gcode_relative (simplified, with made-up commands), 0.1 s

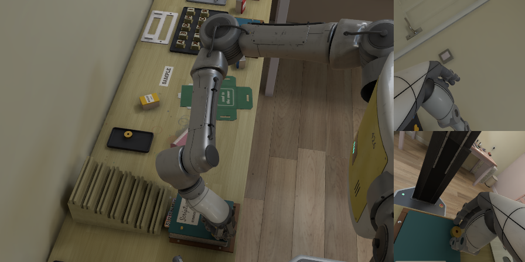R 411 29 61, 1 1 -100, -92 39 0, 28, tips 15 29 135, 25 73 136, 7 72 136, -11 44 71. L 486 331 371, 79 -60 12, -61 -80 -2, 104, tips 9 10 133, 25 -112 135, 6 -113 135, -11 -113 131. Base. Camera 360 665 1176, 10 -64 -76, -98 -17 1

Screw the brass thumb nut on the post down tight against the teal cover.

T1 G91 G1 X0.3 Y0.5 Z-0.3 A0.2 B-0.1 C11.1 S27.5
